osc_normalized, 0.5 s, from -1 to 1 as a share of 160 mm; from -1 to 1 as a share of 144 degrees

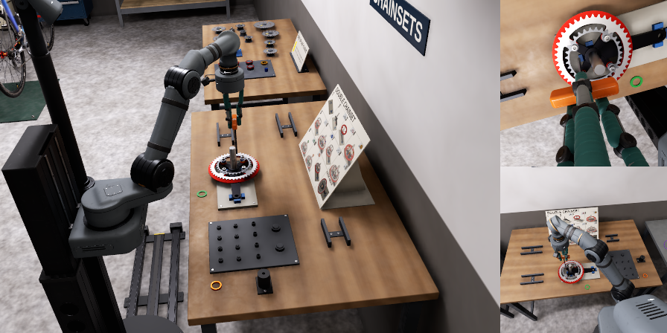R 466 377 209, -1 0 -100, 46 -89 0, 27. Base. Camera 455 -1169 1070, 3 82 -57, 100 -8 -5

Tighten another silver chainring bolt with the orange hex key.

[0.066, -0.005, 0.007, 0.001, 0.000, 0.289, 1.00, 0.000, 0.000, 0.000]
